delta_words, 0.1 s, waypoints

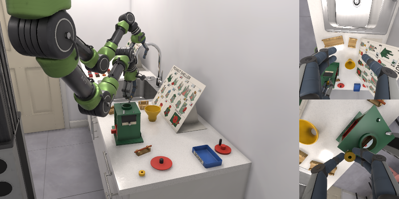R -89 509 1227, -5 99 -9, -46 -11 -88, 18, tips 0 -18 145, 12 16 146, -12 18 146. L -62 377 1562, 0 100 0, 96 0 28, 62, tips 0 40 146, 12 -39 147, -12 -39 147. Base. Camera 709, 1 39 92, 100 -3 0

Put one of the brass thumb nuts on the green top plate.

R down 10 tipaway 0 close 16t500514495i500490496m500486495 L away 1 open 1t500500500m500500500 B500500500
